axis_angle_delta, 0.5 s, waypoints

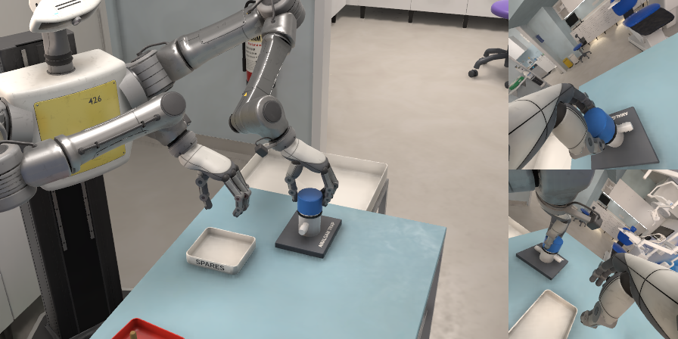R 570 103 168, 9 5 -99, 87 47 11, 59, tips 12 13 134, 25 88 136, 7 89 135, -11 89 131. L 609 321 109, 0 1 -100, -73 -68 0, 50, tips 13 -18 134, 26 -85 135, 6 -83 135, -11 -77 131. Base. Camera 1501 -566 911, -67 55 -50, 64 77 -2

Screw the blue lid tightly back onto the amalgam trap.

right position: 0.1 -0.1 -0.1; rotation: -0.34 -0.42 0.84 0.7; gripper: 5.9; thumb: 0.0 0.0 0.0; index: 0.0 0.0 0.0; middle: 0.0 0.0 0.0; ring: 0.0 0.0 0.0
left position: 0.2 -0.2 -0.2; rotation: -0.01 0.00 -1.00 60.2; gripper: 3.5; thumb: 0.2 -4.7 -1.7; index: -0.3 3.1 -0.8; middle: 0.1 1.4 -0.3
base: 0.0 0.0 0.0
